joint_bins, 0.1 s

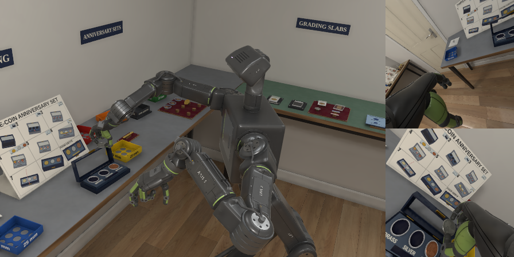R joints 98 30 -102 87 -120 88 -88, 592 -187 134, -3 -7 -100, 83 -56 1, 22, tips 17 21 107, 17 71 108, 6 45 63, -10 43 56, -22 42 51. L joints 59 76 -38 138 70 -90 55, 382 279 202, -1 0 -100, -100 0 1, 77, tips 15 -1 125, 24 -93 125, 6 -93 125, -10 -40 66, -22 -39 60. Torso joints 420. Base. Camera 382 1243 944, -11 -89 -45, -99 9 6

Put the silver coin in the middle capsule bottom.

125 122 128 127 130 137 142 17 128 128 128 128 128 128 128 128 128 128 128 128 128 128 128 128 128 128 128 128 128 128 203 128 128 128 128 128 128 128 128 128 128 128 128 128 128 128 128 128 128 128
